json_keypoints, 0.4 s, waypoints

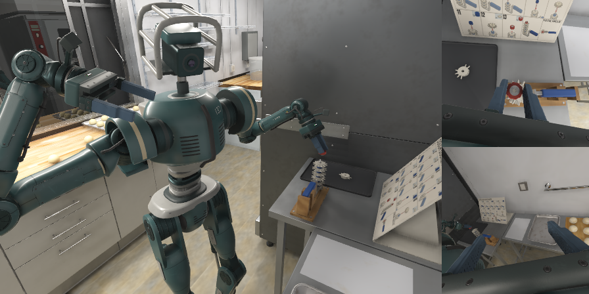R 230 -243 553, 67 64 -37, 67 -74 -9, 110. L 277 503 205, 60 2 -80, 3 -100 0, 28. Base. Camera 721 -463 677, -68 60 -41, 68 73 -5
{"right": {"points": [149.8, -320.6, 597.1, 186.9, -195.1, 558.5, 273.5, -291.4, 547.4]}, "left": {"points": [205.3, 500.9, 301.8, 277.4, 479.5, 205.3, 276.0, 527.1, 205.4]}, "base": [0.0, 0.0, 0.000]}

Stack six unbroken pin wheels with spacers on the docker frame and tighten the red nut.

{"right": {"points": [149.7, -320.3, 597.0, 186.8, -194.8, 558.3, 273.4, -291.1, 547.3]}, "left": {"points": [208.6, 488.2, 293.6, 279.8, 476.1, 197.2, 280.2, 497.5, 197.2]}, "base": [-0.1, 0.0, 0.000]}
